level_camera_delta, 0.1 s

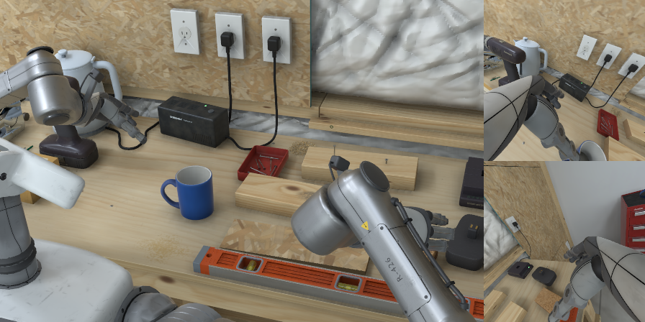R 227 724 949, 17 60 78, 97 4 -24, 104, tips 9 -10 133, 25 112 135, 7 113 135, -11 113 131. L -259 736 1338, 72 67 18, 32 -10 -94, 95, tips 9 10 133, 22 -112 135, 5 -90 132, -12 -97 132. Camera 947, -3 53 85, 100 5 0

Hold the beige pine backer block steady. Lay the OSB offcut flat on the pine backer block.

R500500500500500500500 L500500500500500500478t500500500i495500500m501543454r501555443
